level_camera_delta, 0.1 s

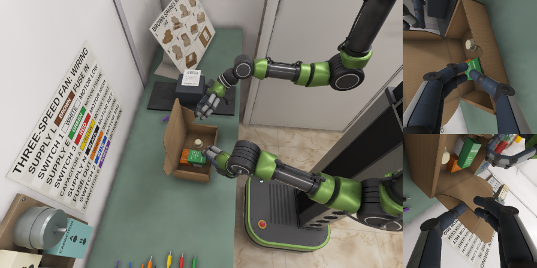R -32 705 525, -59 29 -76, 45 -66 -60, 13, tips 0 -15 146, 12 15 147, -12 15 147. L -2 765 378, -57 58 58, 39 81 -43, 1, tips 0 7 144, 12 -11 147, -12 -11 147. Base. Camera 1706, -3 85 53, 100 4 0

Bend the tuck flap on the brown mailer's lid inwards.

R536510508485531471495t500502499i500497499m500498500 L502517499501500499538t500538506i500500500m500501499 B500500500
